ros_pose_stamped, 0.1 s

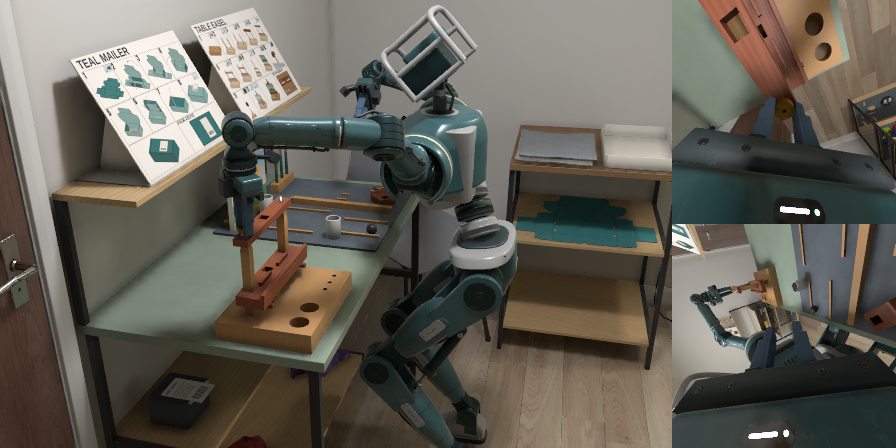R 300 -156 279, 1 87 -50, 1 -50 -87, 24. L 321 646 255, 1 0 -100, -74 67 -1, 25. Base. Camera -277 1877 835, 28 -87 -39, -95 -30 -3
right_pose: {position: {x: 0.3002, y: -0.1563, z: 0.2785}, orientation: {x: -0.866, y: -0.001, z: -0.007, w: 0.500}}
right_gripper: {position: 0.0238}
left_pose: {position: {x: 0.3210, y: 0.6457, z: 0.2546}, orientation: {x: -0.406, y: 0.914, z: -0.004, w: 0.005}}
left_gripper: {position: 0.0252}
base: {forward: 0.0000, left: 0.0000, turn_left: 0.000}

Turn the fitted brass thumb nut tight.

right_pose: {position: {x: 0.3004, y: -0.1563, z: 0.2787}, orientation: {x: -0.866, y: -0.001, z: -0.007, w: 0.500}}
left_pose: {position: {x: 0.3211, y: 0.6458, z: 0.2546}, orientation: {x: -0.246, y: 0.969, z: -0.003, w: 0.000}}
left_gripper: {position: 0.0000}
base: {forward: 0.0000, left: 0.0002, turn_left: 0.000}
